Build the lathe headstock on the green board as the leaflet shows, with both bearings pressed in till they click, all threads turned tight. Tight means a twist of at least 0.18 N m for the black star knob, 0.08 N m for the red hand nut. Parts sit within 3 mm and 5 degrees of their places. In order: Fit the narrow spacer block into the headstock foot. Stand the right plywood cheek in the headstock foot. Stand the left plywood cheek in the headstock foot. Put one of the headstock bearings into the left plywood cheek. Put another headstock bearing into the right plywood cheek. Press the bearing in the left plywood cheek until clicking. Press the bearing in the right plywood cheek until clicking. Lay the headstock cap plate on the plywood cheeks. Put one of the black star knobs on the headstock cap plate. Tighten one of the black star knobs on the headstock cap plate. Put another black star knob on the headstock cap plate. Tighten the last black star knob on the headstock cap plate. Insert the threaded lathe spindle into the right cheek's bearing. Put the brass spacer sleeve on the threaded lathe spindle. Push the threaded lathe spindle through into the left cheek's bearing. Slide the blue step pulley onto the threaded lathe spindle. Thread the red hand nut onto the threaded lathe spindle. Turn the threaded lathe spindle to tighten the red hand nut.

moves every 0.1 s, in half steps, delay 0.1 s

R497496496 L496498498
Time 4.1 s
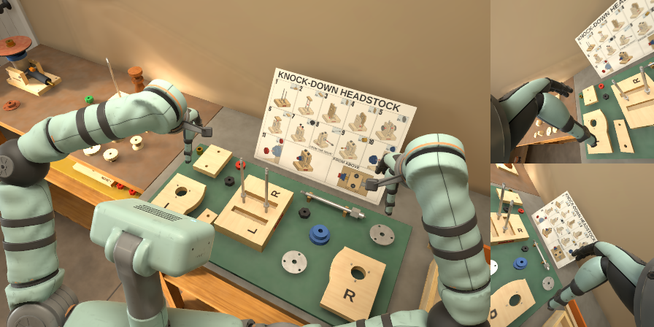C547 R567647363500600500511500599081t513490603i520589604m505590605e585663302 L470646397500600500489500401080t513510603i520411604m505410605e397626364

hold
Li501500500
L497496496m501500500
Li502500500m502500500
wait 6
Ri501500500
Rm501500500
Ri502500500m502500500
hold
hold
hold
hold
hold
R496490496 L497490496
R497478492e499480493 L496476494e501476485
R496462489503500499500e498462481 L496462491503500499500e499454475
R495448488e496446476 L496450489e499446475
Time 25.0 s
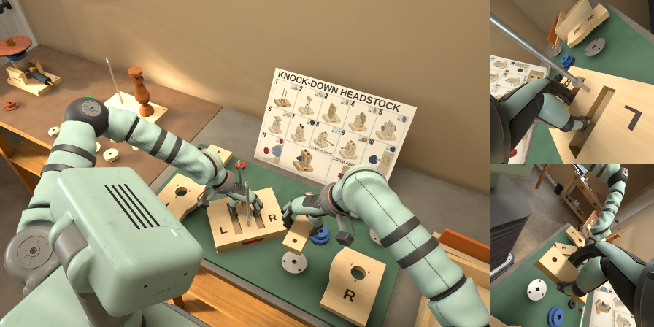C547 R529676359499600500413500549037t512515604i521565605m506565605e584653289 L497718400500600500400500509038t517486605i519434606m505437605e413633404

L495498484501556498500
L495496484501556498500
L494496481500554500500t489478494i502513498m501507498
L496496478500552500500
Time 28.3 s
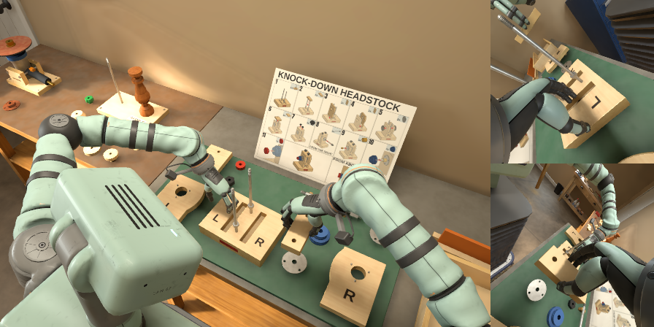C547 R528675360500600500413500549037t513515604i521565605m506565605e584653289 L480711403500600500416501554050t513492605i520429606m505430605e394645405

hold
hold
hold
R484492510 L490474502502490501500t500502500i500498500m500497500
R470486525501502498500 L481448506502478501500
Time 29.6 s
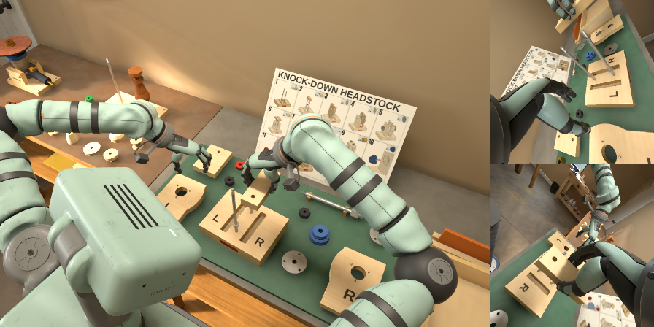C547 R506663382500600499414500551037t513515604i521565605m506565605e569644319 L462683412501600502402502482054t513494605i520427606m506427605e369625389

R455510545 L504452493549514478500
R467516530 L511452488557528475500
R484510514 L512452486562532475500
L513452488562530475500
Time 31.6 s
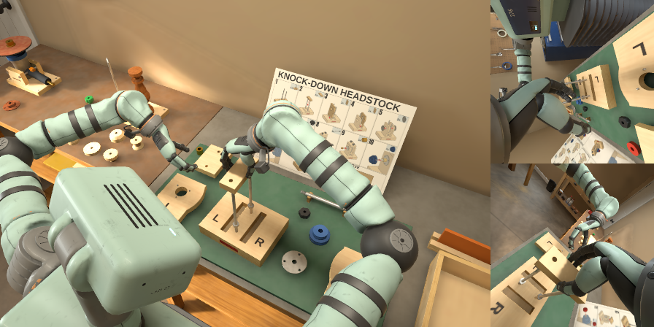C547 R495666393500600500415500552037t513515604i521565605m506565605e560645329 L460683420562574527465495594054t513494605i520427606m506427605e368652395

L488558519503552551500
L488558519503552551500
L489558517503552551500
L489558517503552551500e620474515
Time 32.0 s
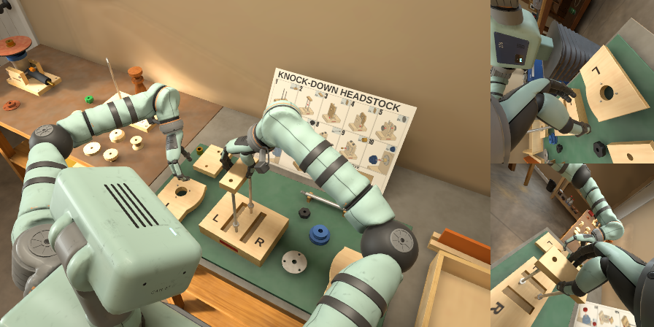C547 R495666393500600500415500552037t513515604i521565605m506565605e560645329 L456698425537593506508490599054t513494605i520427606m506427605e389651404

L490546515503544542500
L492532512504532531500
L496518504504520520500
hold
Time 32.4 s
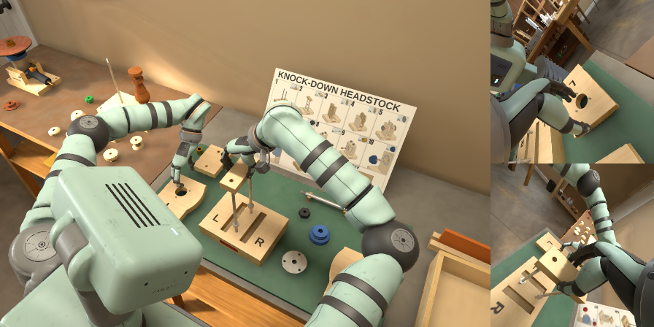C547 R495666393500600500415500552037t513515604i521565605m506565605e560645329 L453710429506600499544498590054t513494605i520427606m506427605e409648406

hold
hold
hold
L500498496
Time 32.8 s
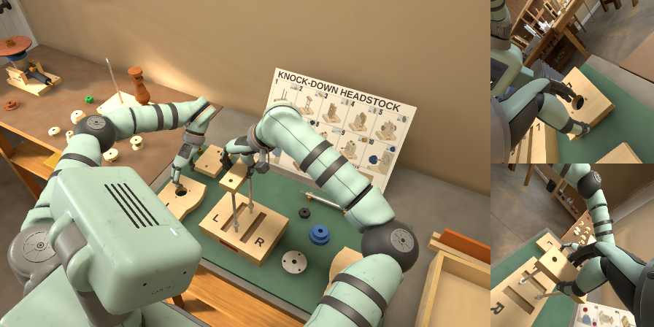C547 R495666393500600500415500552037t513515604i521565605m506565605e560645329 L452712430500600500549500587054t513494605i520427606m506427605e412648406

R503496495 L501498494
hold
hold
hold
R502504496499504497500
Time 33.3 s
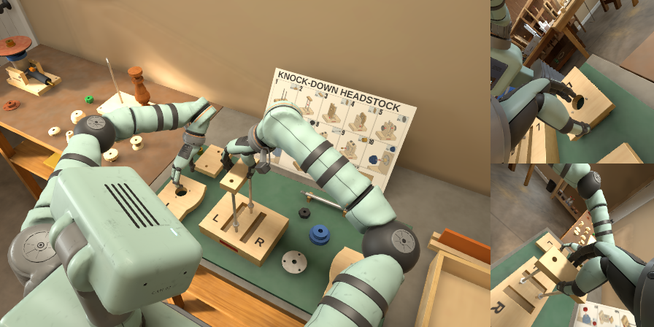C547 R495666393499600500415499552037t513515604i521565605m506565605e560645329 L453712429500600500549500587054t513494605i520427606m506427605e412648406

R503510495500508496500
R502510496
R500510496500502500500
R500510496
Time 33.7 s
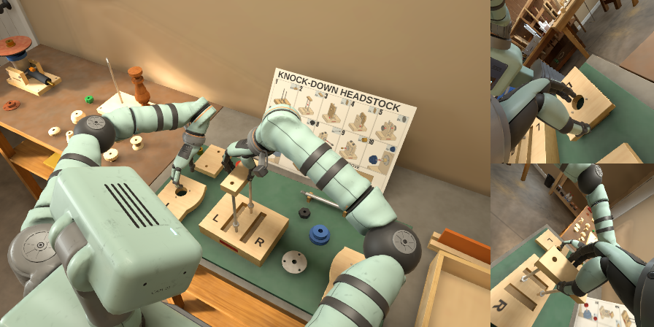C547 R496668393502600500417501555037t513515604i521565605m506565605e561645328 L452712429500600500549500587054t513494605i520427606m506427605e412648406

R499508497
hold
hold
hold
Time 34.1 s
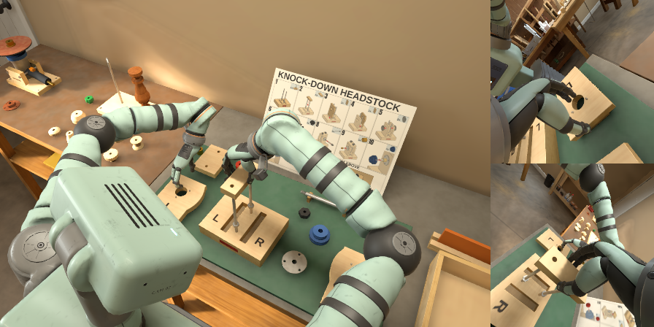C547 R496670393501600500417501555037t513515604i521565605m506565605e561646328 L453712429500600500549500587054t513494605i520427606m506427605e412648406

R502516496
R502536496
R499546497
R499550497
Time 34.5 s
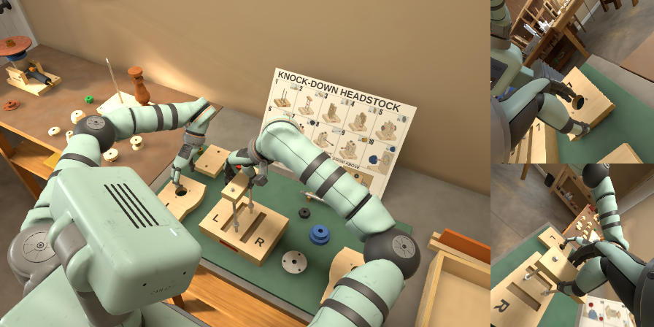C547 R496674393501600500417501555037t513515604i521565605m506565605e561649328 L452712429500600500549500587054t513494605i520427606m506427605e412648406

R501552498
R500552496
R500552496
R499552497
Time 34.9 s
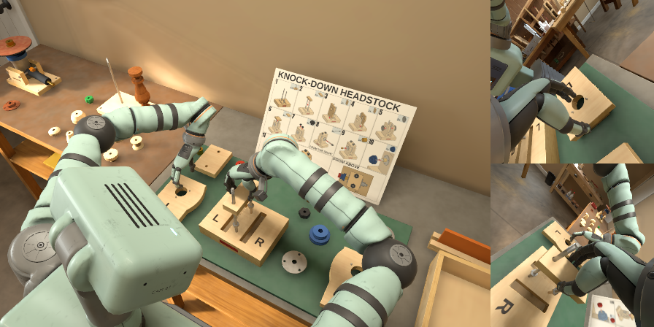C547 R496688392501600500417501555037t513515604i521565605m506565605e562657327 L453712429500600500549500587054t513494605i520427606m506427605e412648406

R499552497
R499550497
R501544498
R502536496
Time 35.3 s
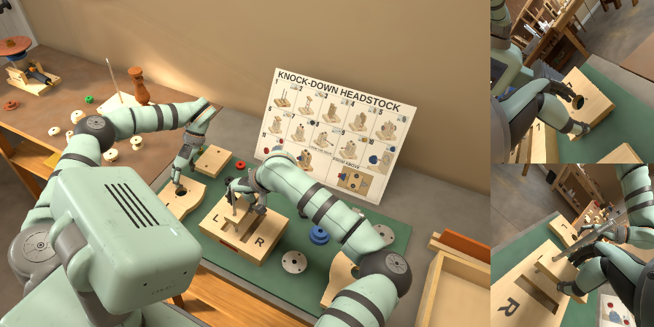C547 R496700393501600500417501555037t513515604i521565605m506565605e562665326 L453712429500600500549500587054t513494605i520427606m506427605e412648406

R500524496
R499510497
R499504497
hold
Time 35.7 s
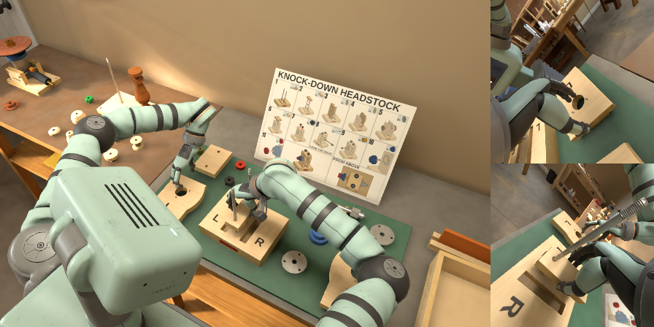C547 R496705393501600500417501555037t513515604i521564605m506565605e562669325 L453712429500600500549500587054t513494605i520427606m506427605e412648406

hold
Rt501516497i499492499m500493499
Rt500505500i499497500m500498500
Rt500499500i500501500m500501500
Rt500499500i500501500m500501500
Rt500499500i500502500m500502500
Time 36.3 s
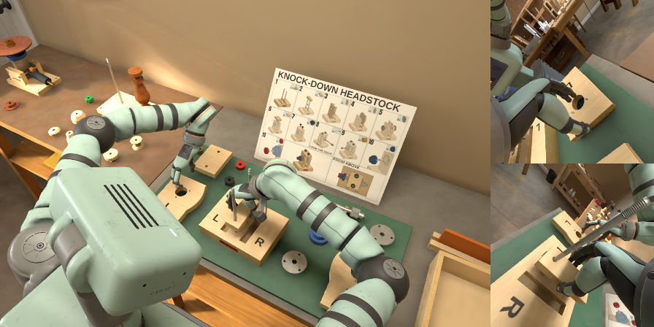C547 R496705392501600500417501555040t512513604i521565605m506566605e562669325 L452712429500600500549500587054t513494605i520427606m506427605e412648406

Rt500498500i500503500m500502500
Rt500494500i500506500m500506500
Rt500493500i500507500m500507500
Ri500504500m500505500
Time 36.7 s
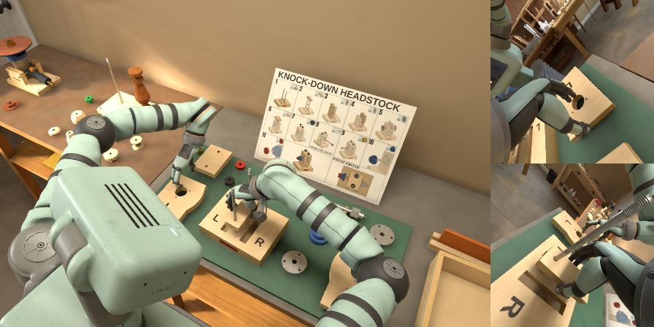C547 R496705392501600500417501555048t512509604i521570605m506570605e562669325 L453712429500600500549500587054t513494605i520427606m506427605e412648406

Ri499502500
hold
Rt501500500
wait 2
R501482498
R502466496 L499496497
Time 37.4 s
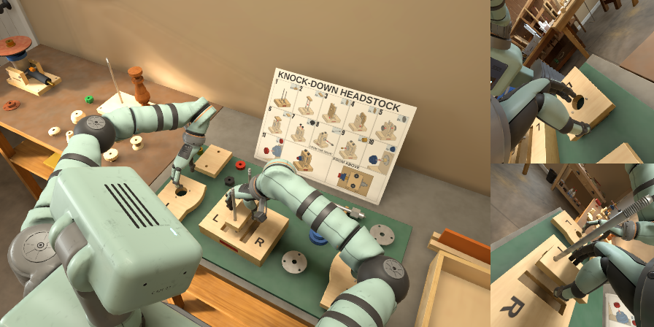C547 R496705392501600500417501555055t513505604i520573605m506573605e562669325 L453712429500600500549500587054t513494605i520427606m506427605e412648406

R510456489
R523456480
R546468467 L500496496
R563480455500502500500
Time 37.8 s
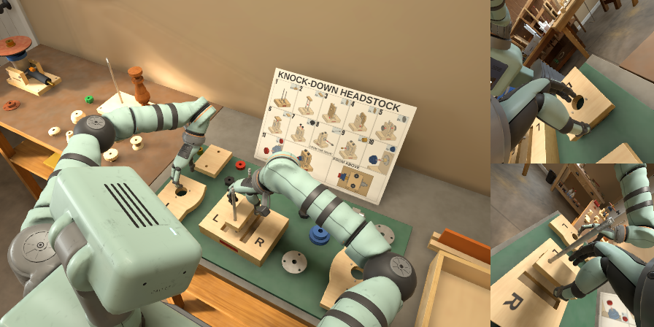C547 R498698391501600500417501555055t513506604i520573605m506573605e564664324 L452712429500600500549500587054t513494605i520427606m506427605e412648406

R565480455500514500500
R562472457500530500500
R551458465500552500500
R545450473498570499500
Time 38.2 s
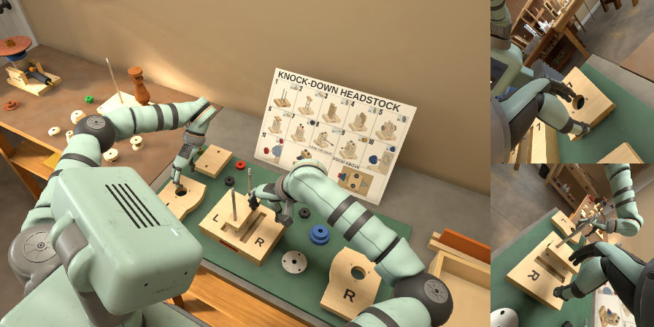C547 R512692382501600501424501565055t513506604i520573605m506573605e575660311 L453712429500600500549500587054t513494605i520427606m506427605e412648406

R541454476498578499500
R539464475500580500500e513450466
R541472476502580501500
R541478476500580500500
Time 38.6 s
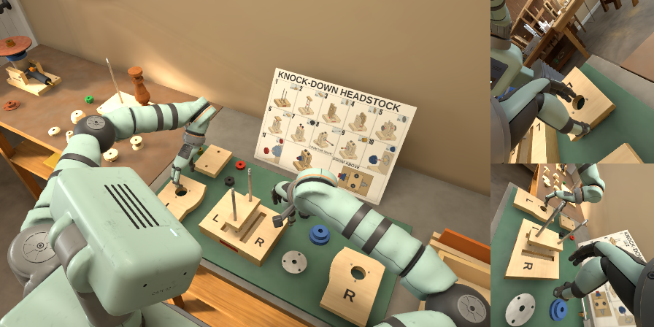C547 R521684377502600500464501593055t513506604i520573605m506573605e580647301 L453712429500600500549500587054t513494605i520427606m506427605e412648406

R541484476500578500500
R541490476500578500500
R539496475500580500500
R539498475500580500500
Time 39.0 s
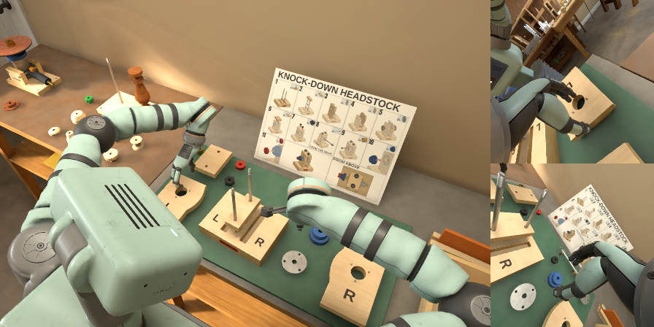C547 R532680371501600500531500595055t513506604i520573605m506573605e579637298 L453712429500600500549500587054t513494605i520427606m506427605e412648406

R539500475500580500500
R541500476500578500500
R539496480504570502500
R533490488510552503500
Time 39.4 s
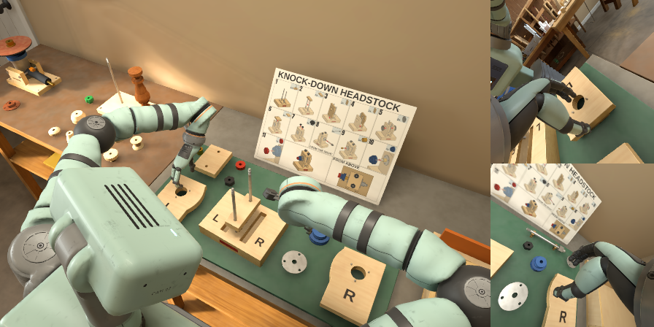C547 R541681366500600501579500561055t513506604i520573605m506573605e576627300 L453712429500600500549500587054t513494605i520427606m506427605e412648406

R521474502526512506500
R511458514543472508500
R509448522554452509500
R507444526556446508500
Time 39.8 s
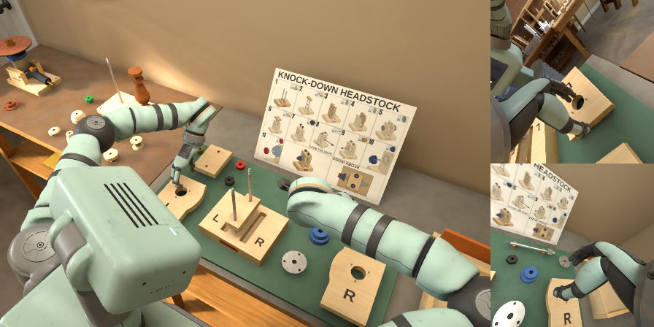C547 R546677367496599516588496547055t513506604i520573605m506573605e579627291 L452712429500600500549500587054t513494605i520427606m506427605e412648406

R506442528557442506500
R506442532559442507500
R505446534559442507500 L498498499
R507448535559442507500
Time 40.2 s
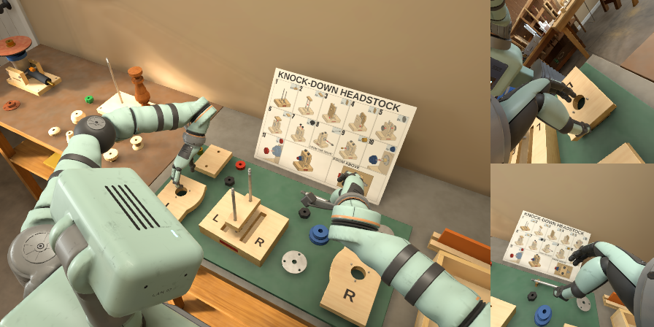C547 R547663376473581552560472575055t513506604i520573605m506573605e584637271 L453712429500600500549500587054t513494605i520427606m506427605e412648406

R507452535561442508500
R508456533560442510500
R509466527557440506500
R505476516554440500500
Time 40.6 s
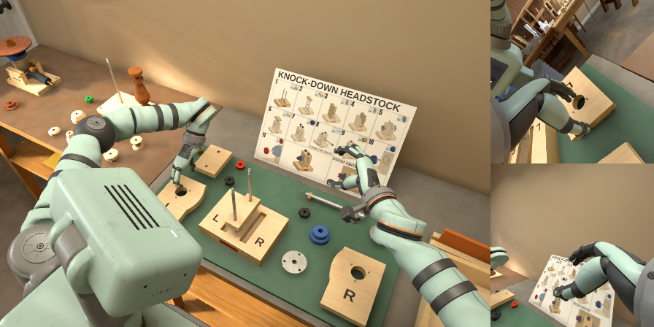C547 R548652384443552563529441575055t513506604i520573605m506573605e585644268 L453712429500600500549500587054t513494605i520427606m506427605e412648406

R498498481542440488500
R494522445530440472500
R493536429522438464500
R495542430522438462500
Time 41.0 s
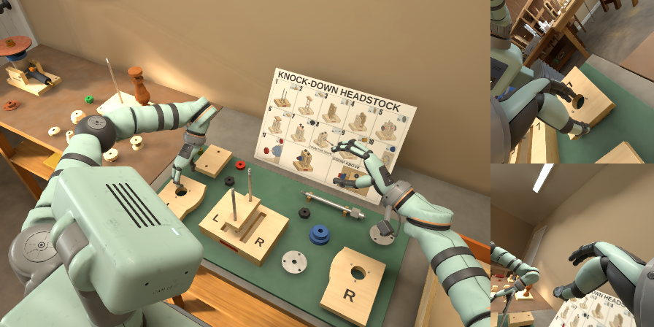C547 R548650382422540549497420560055t513506604i520573605m506573605e585647275 L453712429500600500549500587054t513494605i520427606m506427605e412648406

R499548439522438460500
R504552448521436459500
R508554457521436459500
R510556462523438458500
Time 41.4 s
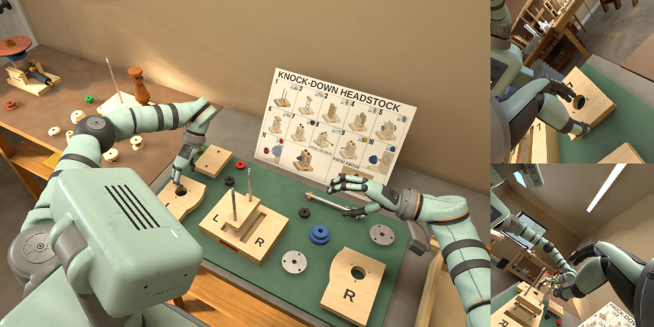C547 R548661366421557520450420533055t513506604i520573605m506573605e585649283 L453712429500600500549500587054t513494605i520427606m506427605e412648406

R513560471523438458500
R518562478521438459500
R521566486521438459500
R524572492523438458500
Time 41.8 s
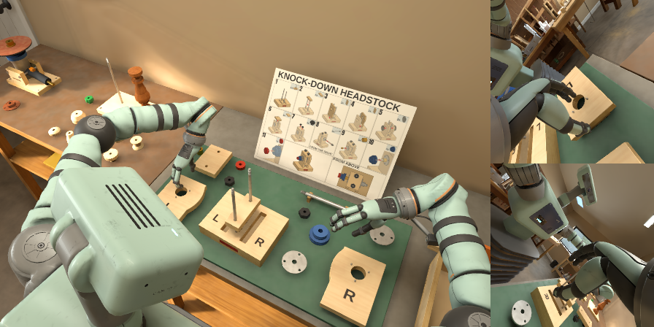C547 R553677358441581496421441484055t513506604i520573605m506573605e582650296 L453712429500600500549500587054t513494605i520427606m506427605e412648406

R530576499523438458500
R535580506523436458500
R540582514523438458500
R540582518522440460500
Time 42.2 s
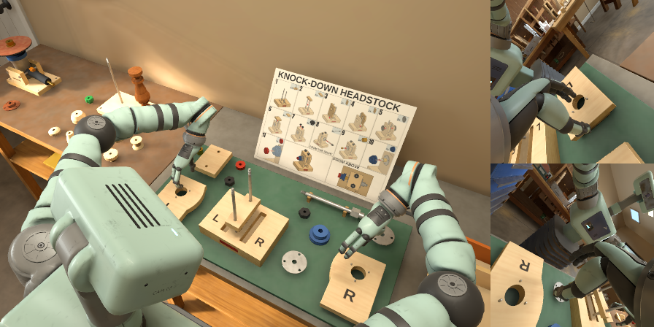C547 R561695358472595491426472439055t513506604i520573605m506573605e576647308 L453712429500600500549500587054t513494605i520427606m506427605e412648406

R536568518519450467500
R526548515514466476500
R512524508507482486500
R502506501
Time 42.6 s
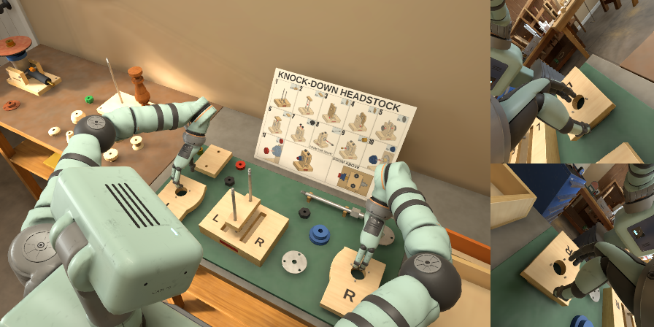C547 R570711362497600498448497414055t513506604i520573605m506573605e572648315 L453712429500600500549500587054t513494605i520427606m506427605e412648406

hold
hold
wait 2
R496498498
hold
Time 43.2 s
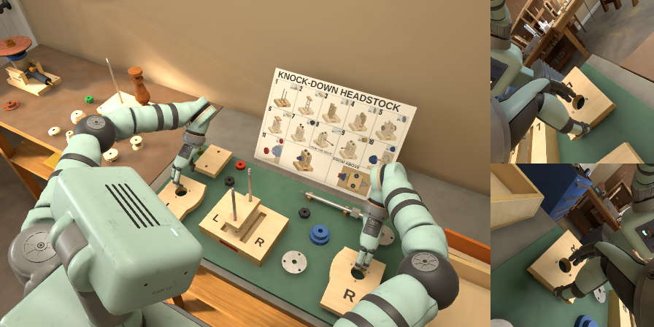C547 R571712362500600499451499413055t513506604i520573605m506573605e572648315 L453712429500600500549500587054t513494605i520427606m506427605e412648406

R497498496
hold
hold
R499508497 L499508497
R501518498503500499500 L500520496
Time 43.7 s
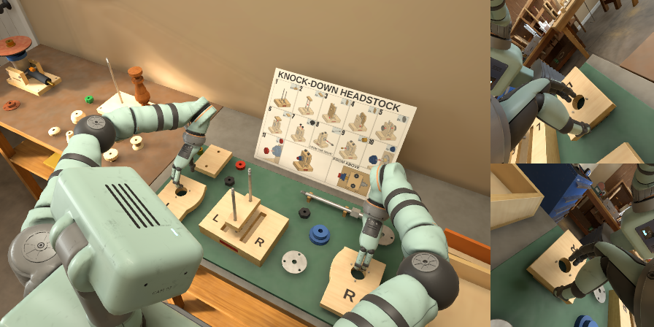C547 R571712362499600499451499413055t513506604i520573605m506573605e572648315 L453712429500600500549500587054t513494605i520427606m506427605e412648406

R500526500 L502526496
R499528497 L499528497
R499520497 L499522497
R499512497 L499512497
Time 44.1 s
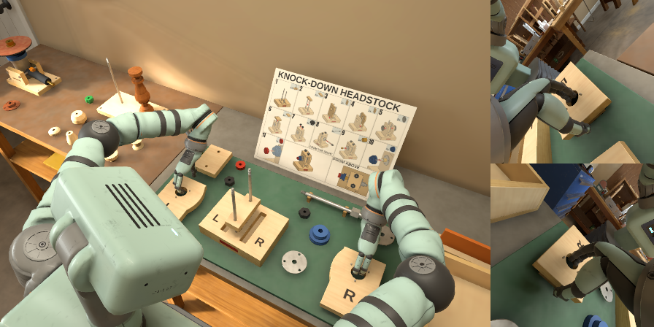C547 R571718363500600500451500413055t513506604i520573605m506573605e572652316 L453718429500600500549500587054t513494605i520427606m506427605e413651406

hold
L497498496
hold
hold
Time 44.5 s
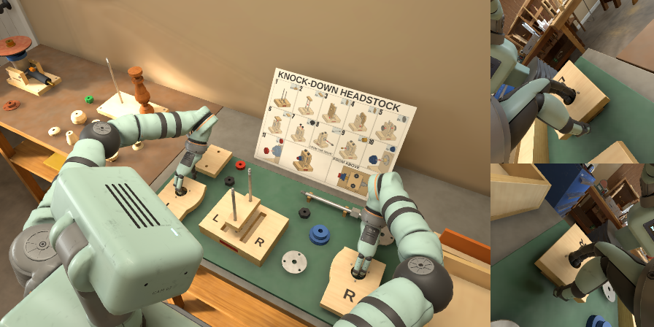C547 R571720363500600500451500413055t513506604i520573605m506573605e572653316 L453720429500600500549500587054t513494605i520427606m506427605e413653406

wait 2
Rt500505500i500495500m500495500 Lt500497500i500504500m500505500
hold
Rt500505500i500495500m500495500 Lm500505500
Rt500505500i500495500m500495500 Lt500497500i500504500m500505500
Ri500495500m500495500 Li500504500m500505500
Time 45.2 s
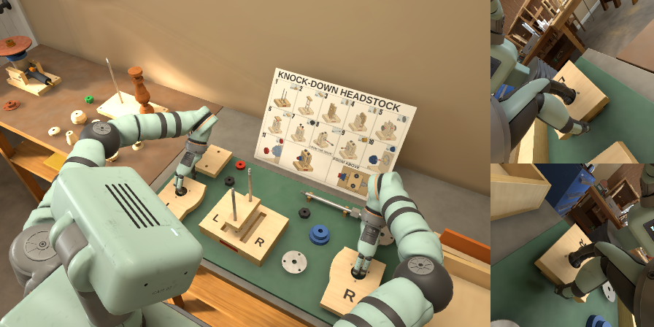C547 R571720363500600500451500413047t513509605i520569605m506569605e572653316 L453720429500600500549500587049t513492605i520430606m505431605e413653406

Rt499504500i500495500m500495500 Lt500497500i500505500m500505500
Rt499504500i500495500m500494500 Lt500497500i500505500m500505500
Rt500504500i500495500m500494500 Lt500497500i500506500m500505500
Rt500499500i500499500m500499500 Lt500496500i500506500m500505500
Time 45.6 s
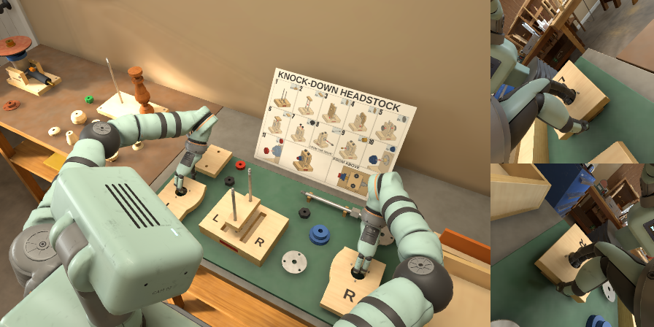C547 R571720363500600500451500413037t513514605i520563605m506563606e572653316 L453720429500600500549500587040t513489605i520436606m505437605e413653406

Rt501518496i499492498m499492497 Lt500495500i500507500m500500499
Rt504536487i498484495m499485493 Lt500490499i499505499m500504499
Rt506547477i498477492m499478490 Lt502472492i498513496m499512495
Rt506544478 Lt503464487i498517494m499517493
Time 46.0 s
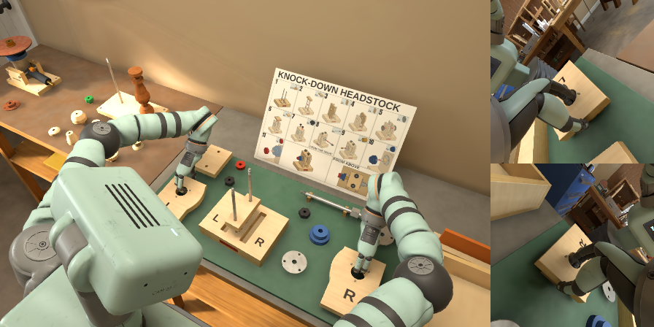C547 R571720363500600500451500413032t513516604i519560605m506560605e572653316 L453720429500600500549500587035t513487605i520440606m506440605e413653406

Rt506545477i498476491m498476489 Lt503466488
Lt504464487i499518495m499519493
Rt505544477 Lt504464486i499519494m499520492
Lt504463485
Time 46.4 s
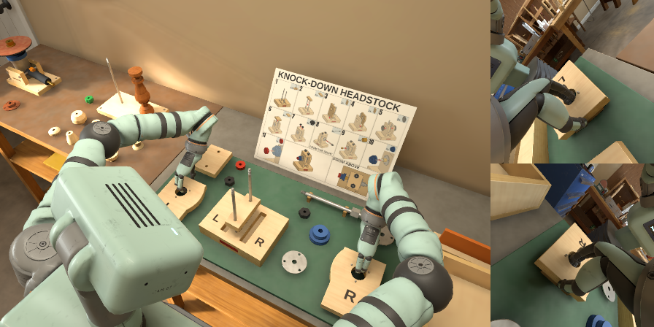C547 R571720363500600500451500413030t513518604i519560605m509560605e572653316 L453720429500600500549500587031t513485604i519441605m506441605e413653406

Lt503462485i498520494
Lt504458481i497522492m497522490
Lt505455478i497524491m496524489
Lt505454477
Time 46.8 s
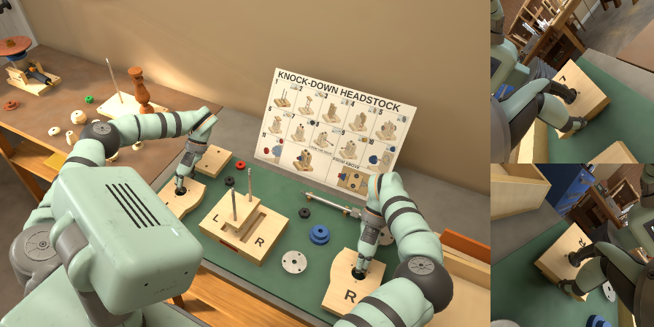C547 R571720363500600500451500413030t513517604i519560605m509560605e572653316 L453720429500600500549500587030t513485605i520442605m508441605e413653406

L496496498
Lt506454476i494522491m493524488
hold
hold
